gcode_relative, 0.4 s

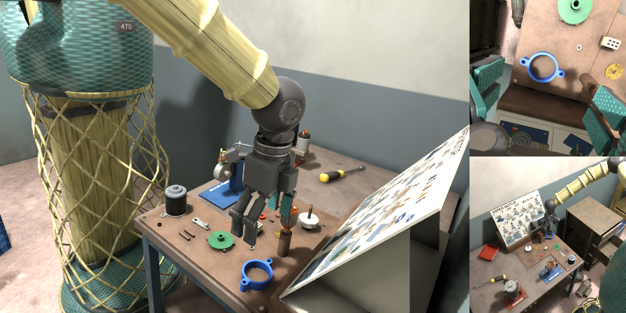R 763 -79 137, -1 0 -100, 0 100 0, 102. Base. Camera 1003 -466 490, -57 69 -43, 75 66 6

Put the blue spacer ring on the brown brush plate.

G91 G1 X5.1 Y-6.0 Z-73.2 A0.2 B-0.3 C-1.4 S102.5
